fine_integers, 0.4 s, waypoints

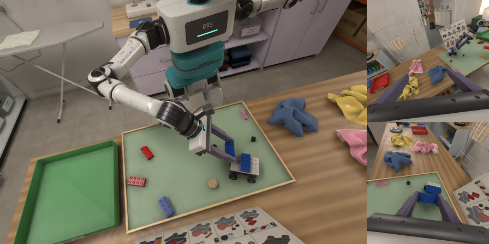R 612 -166 130, 36 61 -71, 86 -51 0, 62. L 334 368 409, 76 -34 -55, -48 -87 -13, 128. Base. Camera 815 -379 674, -57 18 -80, 41 91 -9
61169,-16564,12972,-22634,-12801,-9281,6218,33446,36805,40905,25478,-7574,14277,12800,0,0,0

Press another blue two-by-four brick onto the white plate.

64095,-15453,12242,-23530,-11699,-9721,5219,33453,36794,40899,25472,-7578,14274,12800,-24,-1,0
